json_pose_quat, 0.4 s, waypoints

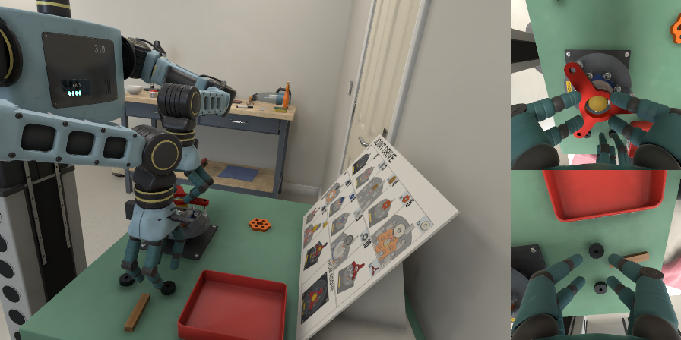R 405 -202 46, 0 0 -100, -4 -100 0, 34, tips 19 -25 131, 19 25 131, -19 24 131, -19 -24 131. L 363 -36 97, 0 0 -100, 100 5 0, 32, tips 18 24 109, 19 -24 110, -19 -23 109, -19 24 110. Base. Camera 647 -584 403, -20 92 -34, 97 24 9
{"right": {"position": [0.405, -0.202, 0.046], "rotation": [0.002, -1.000, 0.021, -0.001], "gripper": 0.034, "thumb": [0.019, -0.025, 0.131], "index": [0.019, 0.025, 0.131], "middle": [-0.019, 0.024, 0.131], "ring": [-0.019, -0.024, 0.131]}, "left": {"position": [0.363, -0.036, 0.097], "rotation": [0.001, 0.688, 0.726, -0.001], "gripper": 0.032, "thumb": [0.018, 0.024, 0.109], "index": [0.019, -0.024, 0.110], "middle": [-0.019, -0.023, 0.109], "ring": [-0.019, 0.024, 0.110]}, "base": [0.000, 0.000, 0.000]}

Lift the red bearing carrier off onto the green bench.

{"right": {"position": [0.391, -0.143, 0.106], "rotation": [0.000, -0.956, 0.294, 0.002], "gripper": 0.036, "thumb": [0.019, -0.026, 0.131], "index": [0.019, 0.026, 0.131], "middle": [-0.019, 0.026, 0.131], "ring": [-0.019, -0.026, 0.131]}, "left": {"position": [0.369, 0.051, 0.116], "gripper": 0.017, "thumb": [0.018, 0.020, 0.107], "index": [0.019, -0.018, 0.107], "middle": [-0.019, -0.017, 0.106], "ring": [-0.019, 0.018, 0.107]}}
